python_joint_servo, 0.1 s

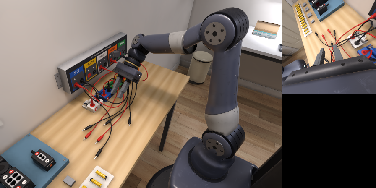R joints 15 26 87 44 80 76, 490 39 134, 7 69 -72, 97 -22 -11, 30. Torso joints 361. Base. Camera 146 486 625, 35 -67 -66, -86 -51 7
arm.servo_j([0.270, 0.454, 1.525, 0.767, 1.391, 1.330])
arm.gripper.move(0.030)
torso.move(0.361)
base.move(0.000, 0.000, 0.000)

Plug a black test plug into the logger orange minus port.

arm.servo_j([0.272, 0.453, 1.541, 0.720, 1.452, 1.203])
